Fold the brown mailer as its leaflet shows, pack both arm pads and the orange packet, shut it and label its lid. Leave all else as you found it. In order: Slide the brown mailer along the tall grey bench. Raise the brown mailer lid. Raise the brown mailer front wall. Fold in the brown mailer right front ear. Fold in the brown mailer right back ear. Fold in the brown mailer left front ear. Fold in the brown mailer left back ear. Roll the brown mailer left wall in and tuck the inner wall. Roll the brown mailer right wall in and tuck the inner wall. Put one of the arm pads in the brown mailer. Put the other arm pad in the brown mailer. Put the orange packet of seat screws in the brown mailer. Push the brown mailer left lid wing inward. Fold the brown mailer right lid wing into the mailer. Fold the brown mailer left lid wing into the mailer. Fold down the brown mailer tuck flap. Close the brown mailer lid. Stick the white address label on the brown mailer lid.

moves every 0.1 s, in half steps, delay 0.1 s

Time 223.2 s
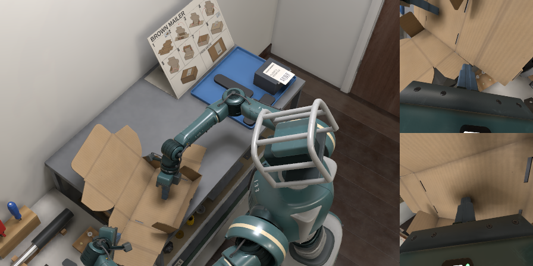C554 R474919479486592465534538586000e537863548 L432913439522573565490568428000e479866358

L454516538513482487500
L487502541506490492500
L518488532
L535476518497498500500
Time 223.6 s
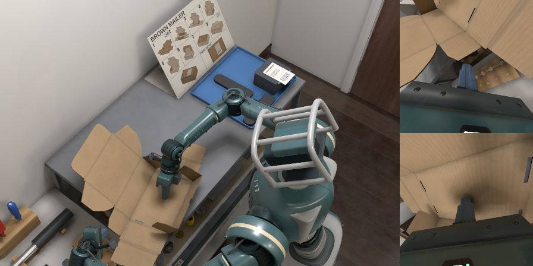C554 R474919479486592465534538586000e537863548 L422915445520564574506575434000e475871367

L543470501492498504500
L544470500487502507500
L546472506481508511500
L546476516479512514500
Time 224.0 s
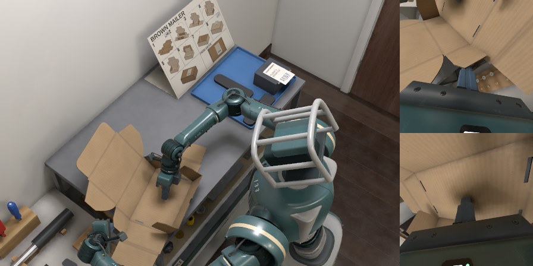C554 R474919479486592465534538586000e537863548 L430909447518568571504571430000e477867361

L546480522479518516500
L543486530482522516500
L541494538483522515500
L537504543484522513500
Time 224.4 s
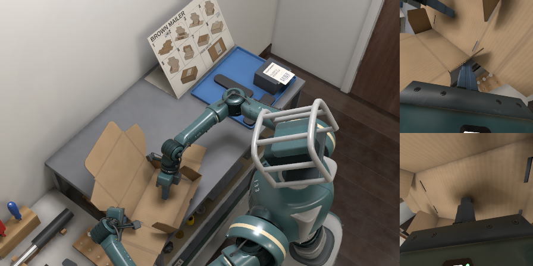C554 R474919479486592465534538586000e537863548 L440905451517580558488560421000e476863361

L532514546486522511500
L522522549484518510500
L514530550482512509500
L502534548484508507500e477498561
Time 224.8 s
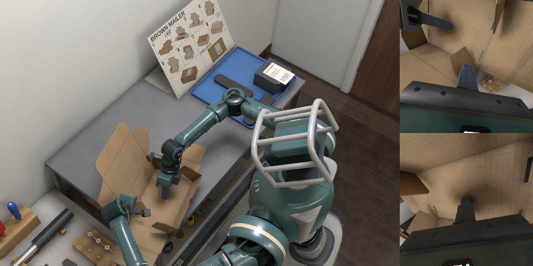C554 R474919479486592465534538586000e537863548 L447906460517587546471549418000e472863370

L494540542485504506500
L495522522
L504490488504500498500
L521474468508498496500
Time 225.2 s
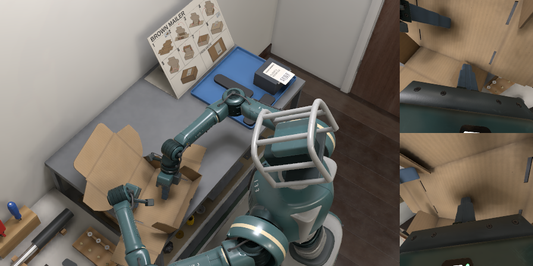C554 R474919479486592464534538586000e537863548 L447913469514592536466539414000e468864380

L542484470504498498500
L561500482494500501500
L564504488492502501500
L550504489493500502500
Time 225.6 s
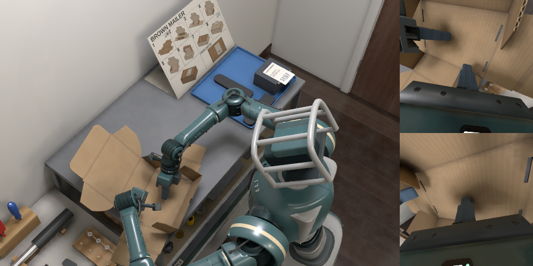C554 R474919479486592465534538586000e537863548 L456909463514591538467540415000e471862372

L523504493497500500500
hold
hold
hold
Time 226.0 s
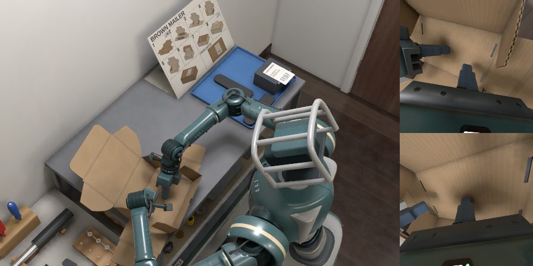C554 R473919479486592465534538586000e537863548 L462909462513593535466538414000e471862370

hold
hold
L499504502
hold
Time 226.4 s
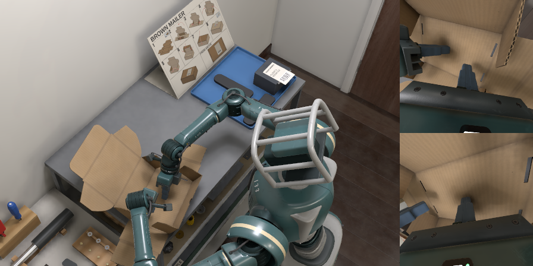C554 R473919479486592465534538586000e537863548 L462909462514593535466538414000e471862370

hold
hold
R500492503501500498540
R501458506501500498540
R503428513496506499540
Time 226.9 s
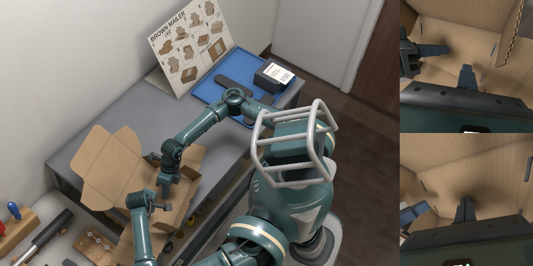C554 R474917479487593465534537586005e537863548 L462910462514593535466538414000e471862370

R508414519487514497540
R509416536472530493540
R511422550459544487540 L502502504
R508440550451550478540 L517502524497500500500
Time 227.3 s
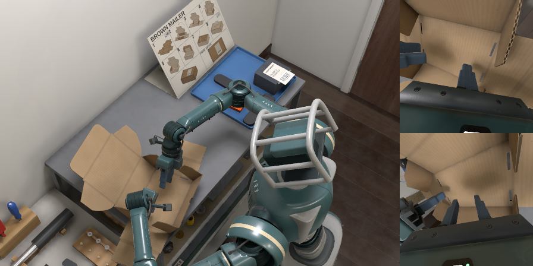C554 R475900485484588455548547574041e541857554 L462909462514593535466538414000e471862370

R501460540449550471540 L532504544496500502500
R495480529446546464540 L538506554496500502500
R490494522446544459540 L537510553496500502500
R486502517444542458537 L529524544
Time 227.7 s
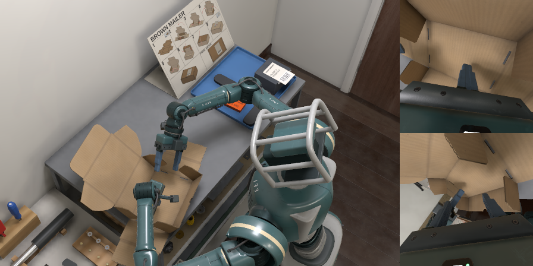C554 R475892493481570431579552532077e552862563 L468910471513594533466535413000e469863377

R483506515443542456500 L519538534
R482510516443540456500 L509542518
R481510518444540455500e521544499 L502534507
R479510516444540455500e524542499 L500530500
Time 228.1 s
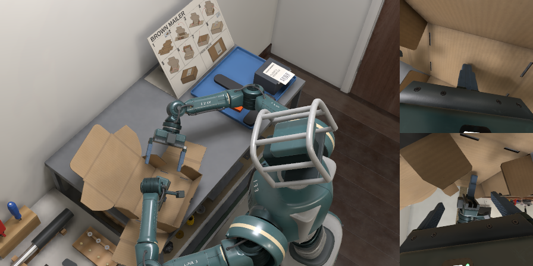C554 R471894497477545414596527488110e556873563 L472917476513594532466534412000e467866385

R479508516447538457500e525542497 L500528500
R486508511465524474500e518530497
R492504507485510490500 L501524498
R497502500498502499500
